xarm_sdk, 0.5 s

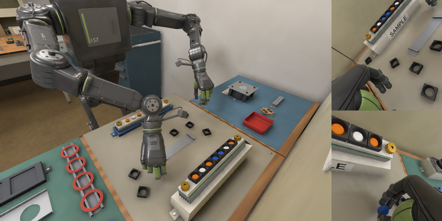R 633 -107 35, 1 1 -100, 83 -56 0, 13, tips 15 33 124, 24 60 125, 6 61 125, -9 40 63, -21 39 56. L 490 266 86, 0 0 -100, -94 34 -1, 40, tips 15 -19 124, 24 -75 125, 6 -74 125, -10 -41 66, -22 -39 60. Base. Camera 870 -289 520, -60 52 -61, 65 76 1
right.set_servo_cartesian([633.1, -107.2, 35.2, 179.8, -0.5, 55.8])
right.set_gripper_position(112)
right.move_thumb(14.9, 33.1, 123.8)
right.move_index(24.1, 59.9, 125.4)
right.move_middle(6.5, 61.4, 125.2)
right.move_ring(-9.5, 39.8, 62.7)
right.move_little(-20.7, 39.0, 56.5)
left.set_servo_cartesian([489.6, 265.9, 86.5, -179.7, -0.1, -110.0])
left.set_gripper_position(354)
left.move_thumb(15.2, -19.5, 123.8)
left.move_index(23.9, -74.8, 124.9)
left.move_middle(6.1, -74.1, 124.8)
left.move_ring(-10.2, -40.5, 66.4)
left.move_little(-21.7, -38.7, 59.8)
base.move(0.0, 0.0, 0.0)

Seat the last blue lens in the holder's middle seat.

right.set_servo_cartesian([521.9, -54.0, 52.9, 179.9, -0.3, 62.5])
right.set_gripper_position(0)
right.move_thumb(15.9, 45.6, 119.8)
right.move_index(23.1, 53.4, 123.4)
right.move_middle(5.5, 54.9, 122.7)
right.move_ring(-9.9, 39.7, 57.8)
right.move_little(-20.5, 39.1, 52.9)
left.set_servo_cartesian([489.4, 266.2, 86.5, -179.7, -0.1, -110.0])
left.set_gripper_position(353)
left.move_thumb(15.3, -19.5, 123.8)
left.move_index(24.1, -74.9, 124.9)
left.move_ring(-10.3, -40.6, 66.0)
left.move_little(-21.5, -38.7, 59.7)
base.move(0.0, -0.1, 0.0)
